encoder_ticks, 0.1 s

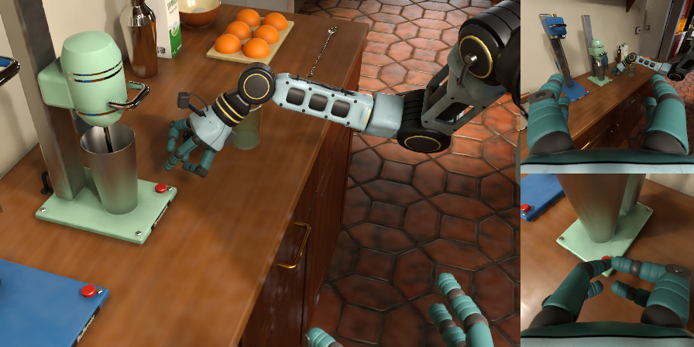R joints -14 28 43 98 52 -59 63, 444 -588 72, 75 -13 -65, -17 -99 0, 0, tips 1 0 132, 19 13 106, -19 13 106, -19 -13 106. L joints 32 35 -21 110 -65 63 -144, 455 35 345, 3 -100 -8, -100 -3 -7, 112, tips 19 66 131, 19 -66 131, -19 -66 131, -19 66 131. Torso joints 807. Camera 678 253 755, -34 -69 -64, -89 45 0
1887,2369,2536,3161,2639,1376,2769,0,1,0,132,19,13,106,-19,13,106,-19,-13,106,2409,2452,1813,3304,1309,2767,412,112,19,66,131,19,-66,131,-19,-66,131,-19,66,131,807

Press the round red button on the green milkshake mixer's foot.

1926,2372,2496,3097,2623,1417,2752,0,1,0,132,19,13,106,-19,13,106,-19,-13,106,2408,2452,1813,3305,1309,2767,412,112,19,66,131,19,-66,131,-19,-66,131,-19,66,131,807
